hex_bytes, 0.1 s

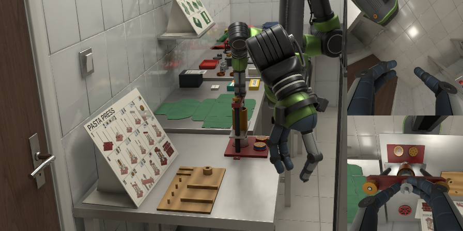R 216 517 1761, 0 100 0, -14 0 -99, 15, tips 0 -16 143, 12 13 145, -12 19 146. L 205 412 856, 0 100 0, 49 0 -87, 36, tips 0 27 145, 12 -26 146, -12 -26 147. Base. Camera 1522, -2 32 95, 100 7 0

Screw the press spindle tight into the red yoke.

7FB7FF801800800800FFA80076987E80086B84B800896866800800800800800800B5C800800800800800800800800800800800800
